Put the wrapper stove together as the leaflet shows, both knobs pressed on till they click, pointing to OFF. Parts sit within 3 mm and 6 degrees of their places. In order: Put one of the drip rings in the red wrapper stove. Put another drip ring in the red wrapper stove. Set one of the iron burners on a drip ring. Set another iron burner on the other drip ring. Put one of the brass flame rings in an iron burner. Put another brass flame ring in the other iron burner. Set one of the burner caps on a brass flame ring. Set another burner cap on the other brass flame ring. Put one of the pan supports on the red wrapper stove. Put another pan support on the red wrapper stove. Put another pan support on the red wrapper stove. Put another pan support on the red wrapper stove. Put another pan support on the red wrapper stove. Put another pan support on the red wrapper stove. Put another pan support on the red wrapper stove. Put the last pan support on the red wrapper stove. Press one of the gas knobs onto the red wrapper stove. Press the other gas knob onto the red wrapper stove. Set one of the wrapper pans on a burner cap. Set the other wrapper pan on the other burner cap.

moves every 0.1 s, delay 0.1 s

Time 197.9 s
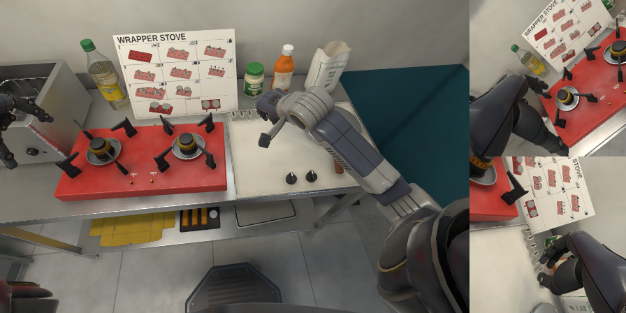C557 R527622363522592532435489575015t515532624i524562625m506562625r490540566l479539560e591609286 L394589318500600500492500400096t515511623i523397625m506395625r490460567l479462562e376581230 E493557

R542505489494484503500 L544516503500511500500t500488500i500511500m500512500
R552506486492480504500 L554520504500513500500t500487500i500512500m500512500e504511517
R559506485491477504500 L559523505501515500500t500487500i500513500m500512500e504510518
R561506485491476503500 L561524505501516500500t500488500i500512500m500512500
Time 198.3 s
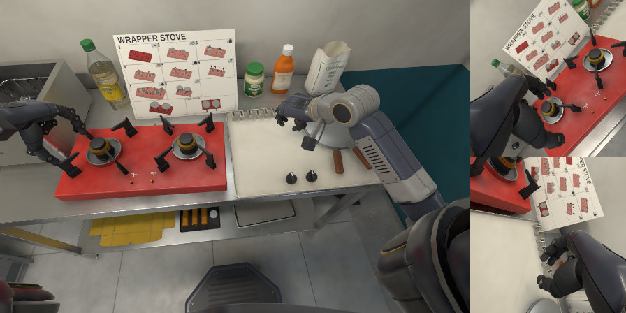C557 R540624359513595528422492562023t515528624i524566625m506566625r490540566l479539560e602607273 L408594319500600499479500402070t515496624i524413625m506410625r490460566l479461559e377586236 E493557

R560506485490475502500 L561524505500516500500t500489500i500512500m500512500
R560507484489475501500 L560524505500516500500t500490500i500510500m500512500
R560507484489475500500 L559524505500515500500t500491500i500505500m500510500e511509536
R556507485490476499500 L560524505500515499500t500496500i500503500m500505500e513508537
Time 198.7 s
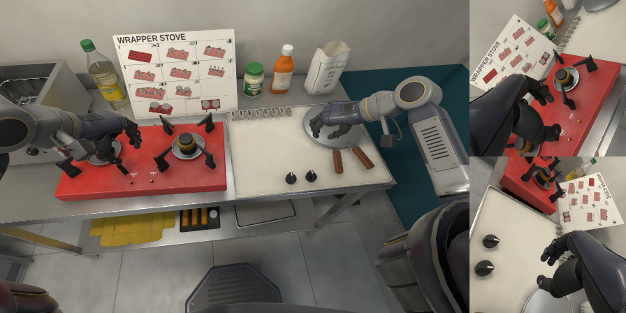C557 R566627352501598517405495531023t515528624i524566625m506566625r490540566l479539560e609599268 L435605322500600500456499410040t515482624i524429625m506425625r490460566l479461559e380591249 E493557

R550507487491479498500 L560524505501516499500t500497500m500503500e517509538
R539507489493483497500 L560524504501516500500t500497499i500503499m500502499e521508540
R527507491495488498500 L559524504500515500500t501482495i499510498m500510497r500499498l500500498e525507541
R515505494497493498500 L559524505500515499500t500495499i500503499m500503499r500500499l500501500e528507539
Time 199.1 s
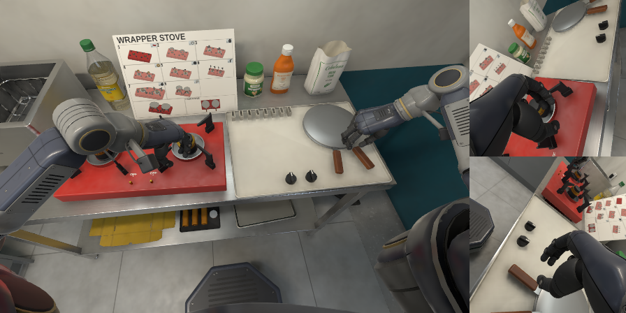C557 R591631345499600503400499496023t515528624i524566625m506566625r490540566l479539560e613590274 L465618325499600500433499426027t515475624i524434625m506433625r490460566l479461559e387595266 E493557

L559524505501516499500t501485496i499507498m500507498r500500498l500500498e532506538
L559524505501516499500t499508503i500494502m500495502r500500501l500500501e535505536
L559523506501515499500i500495502e539503534
L559523506500515499500e542501532
